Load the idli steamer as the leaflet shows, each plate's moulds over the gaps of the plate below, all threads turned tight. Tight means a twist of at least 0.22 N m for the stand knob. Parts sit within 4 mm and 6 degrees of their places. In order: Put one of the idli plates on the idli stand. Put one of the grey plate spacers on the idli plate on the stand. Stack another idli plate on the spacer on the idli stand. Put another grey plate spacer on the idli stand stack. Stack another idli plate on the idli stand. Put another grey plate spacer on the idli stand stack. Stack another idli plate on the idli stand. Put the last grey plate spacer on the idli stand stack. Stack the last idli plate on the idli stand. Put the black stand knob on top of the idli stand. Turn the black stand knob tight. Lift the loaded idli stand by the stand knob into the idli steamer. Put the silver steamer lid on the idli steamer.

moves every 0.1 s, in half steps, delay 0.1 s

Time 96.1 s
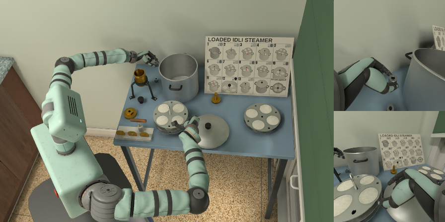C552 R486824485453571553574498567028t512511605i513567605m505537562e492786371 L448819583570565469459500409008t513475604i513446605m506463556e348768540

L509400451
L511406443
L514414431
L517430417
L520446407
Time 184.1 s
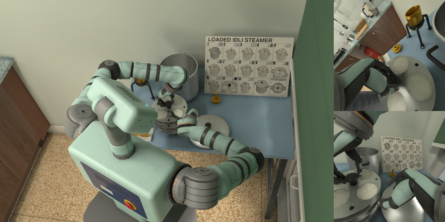C552 R486814486459579546573498569028t513511604i513568606m505537562e543775401 L466813505517598496597482481026t512480604i518441605m503441605e412746497

L502498498502596500500
L502498498500566500500
L500498498500528500500
L500498496
hold
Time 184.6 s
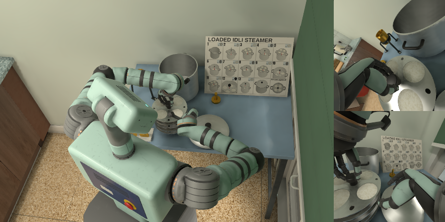C552 R486814486459579546573498569028t513511604i513568606m505537562e543775401 L466813505513598489576483437026t512480604i518442605m503442605e406751496

Lt502479494i499515496m500507498
Lt501490498i499507498m500503499
Lt500501500i500499500m500499500
hold
Lt500501500i500499500m500498500
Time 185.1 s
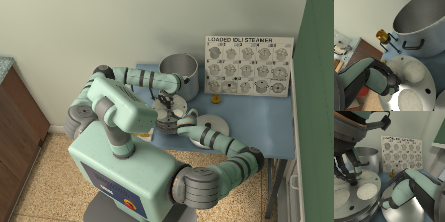C552 R486814486459579546573498569028t513511604i513568606m505537562e543775401 L466813505513598489576483437030t512482604i518440605m503440605e406751496

Lt500502500i500498500m500498500
Lt500504500i500496500m500496500
Lt500508500i500492500m500492500
Lt501506500i499494500m500494500
Li499497500m500497500
